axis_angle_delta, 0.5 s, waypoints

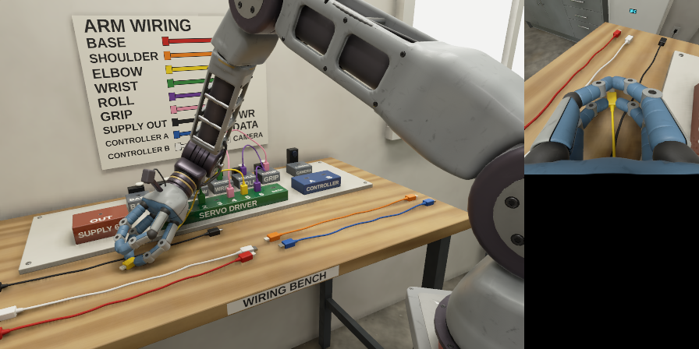R 870 -144 29, 29 81 -51, 94 -33 1, 0, tips 18 -3 146, 18 6 146, -18 13 145, -18 -12 145. Camera 481 345 376, 24 -91 -34, -97 -24 -4

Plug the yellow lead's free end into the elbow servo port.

position: -0.9 -1.5 5.0; rotation: -0.84 -0.13 0.53 11.2; thumb: 0.0 2.7 -1.9; index: 0.0 -3.8 -2.9; middle: 0.0 -3.9 -2.5; ring: 0.0 3.9 -2.6
